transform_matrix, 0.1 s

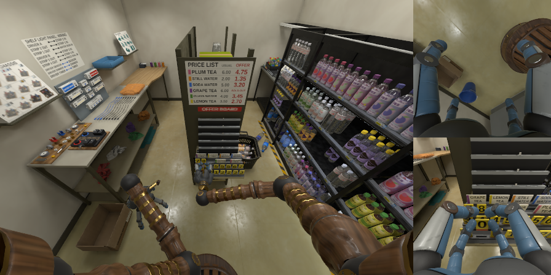R 713 20 130, 95 0 -30, -21 -71 -67, 33, tips 0 -24 175, 21 0 173, 5 29 176, -29 -5 176. L 445 355 98, 0 0 -100, 0 -100 0, 195, tips 0 110 179, 110 0 179, 0 -110 179, -110 0 179. Base. Head 0 43. Camera 119 0 974, 73 0 -68, 0 -100 0
right matrix: 0.214 -0.209 0.954 0.713 -0.706 -0.708 0.004 0.020 0.675 -0.674 -0.299 0.130; gripper: 0.033; thumb: 0.000 -0.024 0.175; index: 0.021 0.000 0.173; middle: 0.005 0.029 0.176; ring: -0.029 -0.005 0.176
left matrix: 1.000 0.000 -0.002 0.445 0.000 -1.000 0.001 0.355 -0.002 -0.001 -1.000 0.098; gripper: 0.195; thumb: 0.000 0.110 0.179; index: 0.110 0.000 0.179; middle: 0.000 -0.110 0.179; ring: -0.110 0.000 0.179
base: 0.000 0.000 0.000
head: -0.001 0.749

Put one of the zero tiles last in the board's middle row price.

right matrix: 0.211 -0.207 0.955 0.724 -0.706 -0.708 0.002 0.007 0.676 -0.675 -0.296 0.176; gripper: 0.018; middle: 0.000 0.021 0.173; ring: -0.021 0.000 0.173
left matrix: 1.000 0.000 -0.001 0.445 0.000 -1.000 0.001 0.355 -0.001 -0.001 -1.000 0.098
head: -0.002 0.750
